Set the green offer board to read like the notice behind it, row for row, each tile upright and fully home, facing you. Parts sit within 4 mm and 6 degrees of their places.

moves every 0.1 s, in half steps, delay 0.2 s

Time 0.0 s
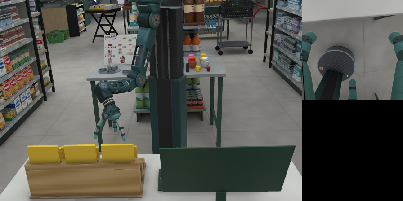C522 R437693620494599484421505561148t500416653i573542653m427542653e469642690

hold
R496488502502502504500t500506500i495497500m505497500
R490470503505504509500t500512500i490494500m510494500
R481454506510506518500t500511500i490494500m510494500
R469442510515510524500t500509500i491495500m509495500
R462438514516514530500t500506500i491495500m509495500
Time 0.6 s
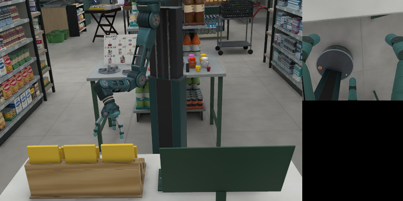C522 R435689621489598487422500562133t500425653i565538653m435538653e470642690

R457438514517514532500t500505500i491495500m509495500
R454442516517512532500t500505500i491495500m509495500
R454444516517512532500t500507500i491495500m509495500
R455446518515514533500t500508500i490494500m510494500
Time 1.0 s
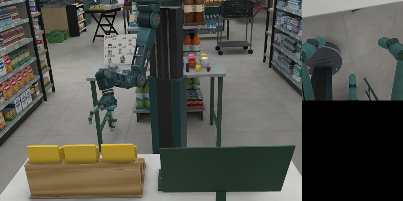C522 R427678624470595498429479567114t500433653i555532653m445532653e470640686

R457448517516512534500t500508500i490494500m510494500
R456448515516512534500t500508500i490494500m510494500
R454446516515512533500t500508500i490494500m510494500
R452440517514512534500t500508500i489494500m511494500
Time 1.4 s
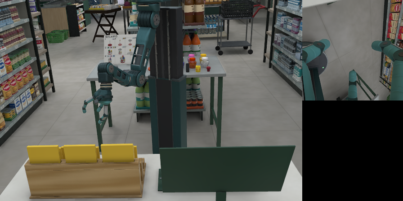C522 R416664629446583515446452569087t500443653i543525653m457525653e469638682

R452438517513510532500t500509500i489494500m511494500
R460442515510508527500t500512500i495497500m505497500
R470454512509506520500t500512500i495497500m505497500
R483472507507504512500t500513500
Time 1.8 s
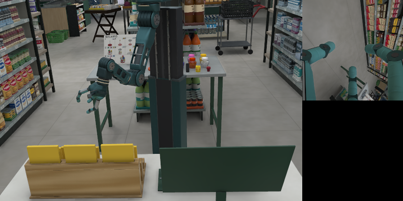C522 R405651632430566527464435567061t500454653i530517653m470517653e468636677

R494490501t500504499i493496498m507496498
Rt500512496i482490493m518490493
Rt500503499i498499499m502499499
Rt500501501i505503502m495503502
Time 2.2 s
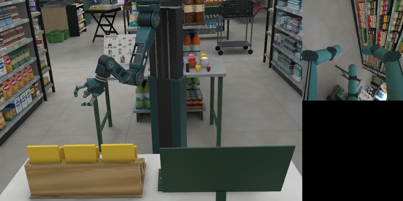C522 R402646634426560531471431566043t500466652i524514652m476514652e467634675

Rt500498502 B500500503
B500500510
R500500500 B500500521
B500500533
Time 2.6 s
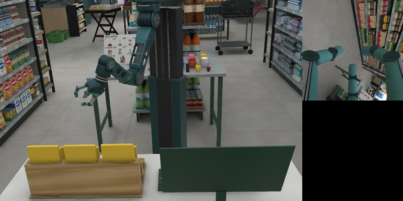C522 R402646633426560531471431566042t500470652i525514652m475514652e468635675

B500500543
R504500498 B500500552
B500500559
B500500566
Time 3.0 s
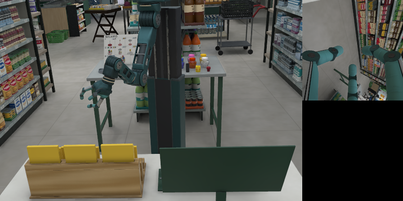C522 R413646623423560523464431562043t500470653i526515653m474515653e473635672

B500500572
R502500499 B500500576
R502498500498498500500 B500500578
B500500581
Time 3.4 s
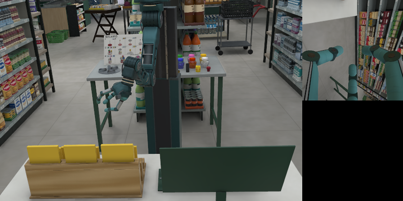C522 R437646608420560507452431554043t500470653i526515653m474515653e485635668

R500500500500500500500 B500500581
B500500580
B500500577
B500500572
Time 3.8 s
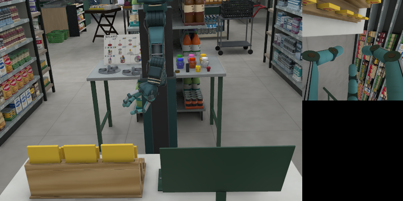C522 R469646596421560487441431541043t500470653i526515653m474515653e501635666

B500500565
B500500559
B500500551
R498500501 B500500542
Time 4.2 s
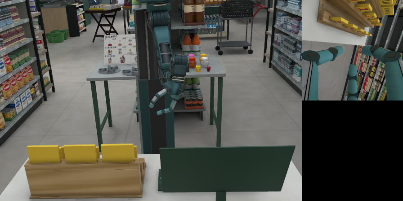C522 R498646592425560471433431528043t500470653i526515653m474515653e515635667

B500500532
R496500499 B500500522
B500500511
R496500498 B503500505
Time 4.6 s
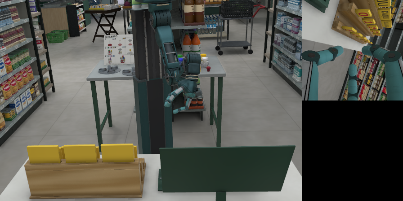C522 R514646593429560462431431519043t500470653i526515653m474515653e523635670

B512500510
B525500521
R507504494 B538501532
B548502541
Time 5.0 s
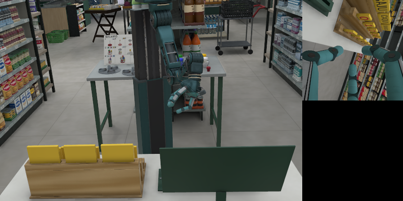C522 R518645591431560460430431518043t500470653i526515653m474515653e526635669

B556502547
B561503551
B564503554
R501498503 B564503554
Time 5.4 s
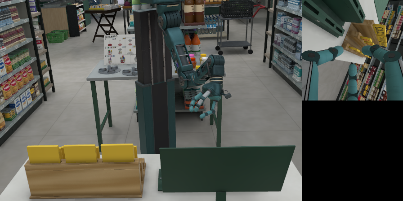C522 R546646574436560452428431509043t500470653i526515653m474515653e541635655

B563503552
B558503550
B551502543
B542502534
